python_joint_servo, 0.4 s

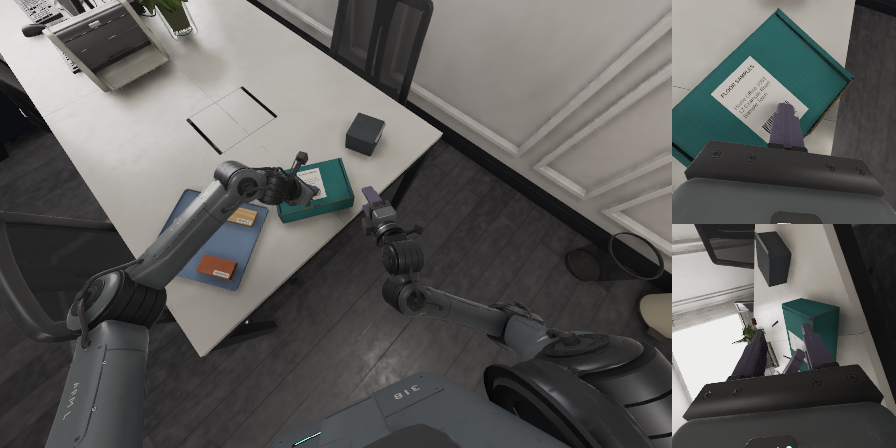R joints -4 30 -45 137 67 -50 -104, 455 -205 163, 91 -8 -41, -41 3 -91, 50. L joints 66 16 -75 78 -55 -18 -107, 575 -80 91, 26 -52 -82, -89 -45 0, 0. Torso joints 356. Base. Camera 213 -20 714, 35 -13 -93, -35 -94 0
right.servo_j([-0.076, 0.516, -0.790, 2.390, 1.165, -0.865, -1.809])
right.gripper.move(0.050)
left.servo_j([1.149, 0.274, -1.316, 1.365, -0.963, -0.311, -1.865])
left.gripper.move(0.000)
torso.move(0.356)
base.move(0.000, 0.000, 0.000)

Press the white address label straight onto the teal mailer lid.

right.servo_j([-0.075, 0.514, -0.790, 2.389, 1.167, -0.865, -1.811])
left.servo_j([1.168, 0.282, -1.304, 1.384, -0.992, -0.306, -1.841])
